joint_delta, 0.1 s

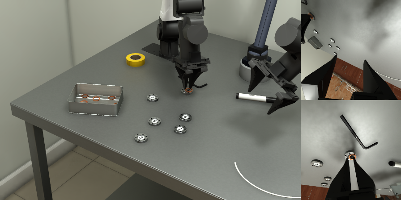R joints 51 -5 131 37 89 -5, 222 -101 25, 16 23 -96, -83 56 0, 14. L joints 20 -32 140 35 74 19, 262 162 98, 45 -46 -77, 21 89 -40, 75. Camera 1264 657 771, -64 -56 -53, -65 76 0

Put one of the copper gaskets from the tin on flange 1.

R508534447556488428514
